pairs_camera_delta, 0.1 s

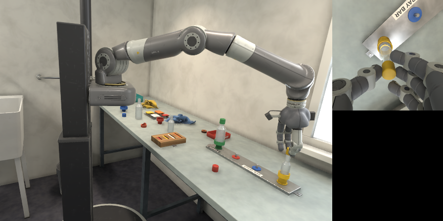R 491 148 815, 9 94 32, 23 -33 91, 19, tips 0 -20 176, 30 12 177, 0 22 179, -30 12 177. Base. Camera 482, 7 -97 -25

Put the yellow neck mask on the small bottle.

position x=-1 y=+3 z=+3 rotation rx=-1.7 ry=-0.3 rz=+0.5 grip=-15 thumb thumb_x=+0 thumb_y=+6 thumb_z=-2 index index_x=+0 index_y=+0 index_z=+0 middle middle_x=+0 middle_y=-11 middle_z=-3 ring ring_x=+0 ring_y=+0 ring_z=+0 | base forward=+0 left=+0 turn_left=+0.0
